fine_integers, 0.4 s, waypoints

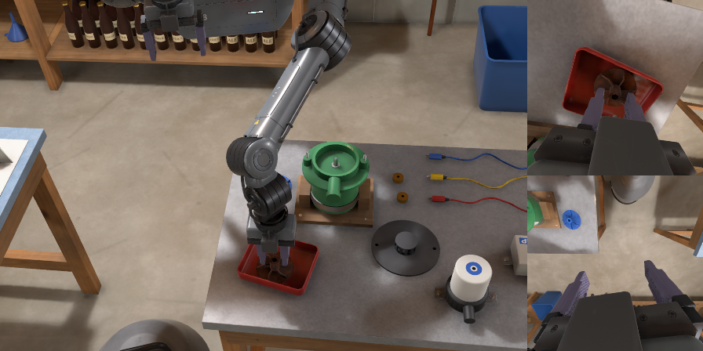R 299 -112 1158, 0 0 -100, 0 -100 0, 94. L 631 47 847, 0 0 -100, -20 -98 0, 36. Base. Camera 1409 34 1973, -67 1 -74, 8 100 -6
29912,-11213,115786,-31408,55,-34,9400,63051,4696,84665,-31244,3149,-6,3628,0,0,0

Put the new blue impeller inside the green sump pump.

29914,-11206,115782,-31409,54,-33,9400,60384,4913,87740,-29569,10582,-28,3628,-1,10,0
